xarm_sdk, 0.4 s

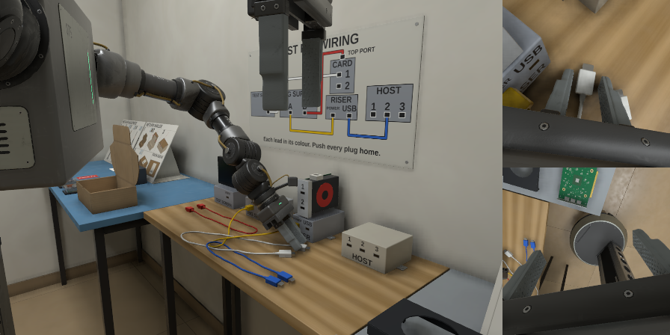R 381 -310 379, 0 0 -100, -64 -77 0, 110. L 576 121 19, 49 -42 -76, -65 -76 0, 33. Camera 243 -630 375, 27 94 -19, 96 -27 -2
right.set_servo_cartesian([380.6, -309.7, 378.8, -179.9, -0.2, -39.9])
right.set_gripper_position(850)
left.set_servo_cartesian([576.3, 121.0, 19.3, 179.8, -40.2, -40.5])
left.set_gripper_position(253)

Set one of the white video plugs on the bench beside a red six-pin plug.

right.set_servo_cartesian([380.5, -309.7, 378.8, -179.9, -0.2, -39.9])
left.set_servo_cartesian([577.4, 120.2, 14.5, 179.9, -40.3, -40.6])
left.set_gripper_position(0)
